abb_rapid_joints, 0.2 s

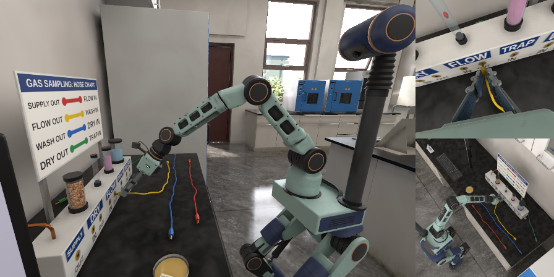R joints 1 38 -16 89 40 17 -36, 742 -136 60, 63 -9 -77, -14 -99 0, 14. Torso joints 213. Base. Camera 619 618 456, -26 -93 -25, -96 26 2
MoveAbsJ [0.5,37.9,-16.0,89.4,39.6,17.0,-36.2], vmax, fine, tool0;
g_MoveTo 14.4;
Set_torso [213.0];
Set_base [0.0,0.0,0.0];

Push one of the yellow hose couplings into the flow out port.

MoveAbsJ [0.4,38.8,-16.4,87.8,39.3,17.7,-35.6], vmax, fine, tool0;
g_MoveTo 0.0;
